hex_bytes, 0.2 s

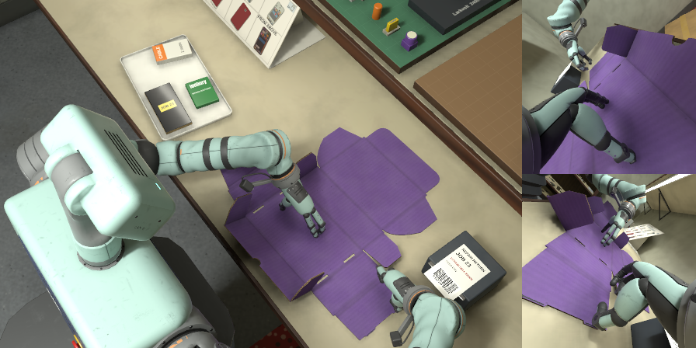R 262 1289 504, -4 98 17, -40 -18 90, 21, tips 14 16 91, 14 63 91, 5 37 62. L 86 1300 678, 3 100 -2, -75 3 66, 81, tips 13 11 103, 17 -89 104, 3 -89 105. Base. Camera 1312, 0 85 52, 100 0 0

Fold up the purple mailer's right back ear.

69F9CB8757C675B958BB180080080080080080080080080080080080080080080000080F802801800800800800800800800800800
